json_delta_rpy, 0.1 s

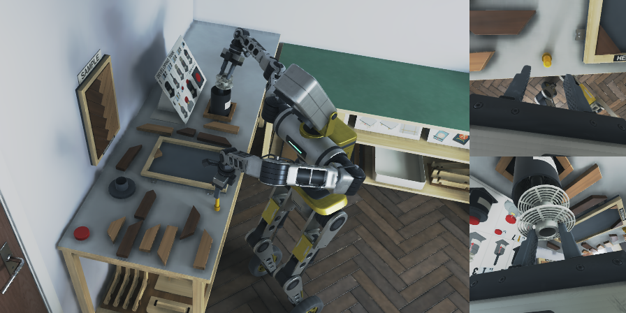R -30 -719 231, 49 13 -86, -26 96 0, 35. L 337 -146 123, 7 -12 -99, -87 -50 0, 54. Base. Camera 1041 905 1506, -43 -59 -68, -84 53 6

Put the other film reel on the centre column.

{"right": {"position": {"x": 1.8, "y": -1.2, "z": -4.3}, "grip": 0.24}}
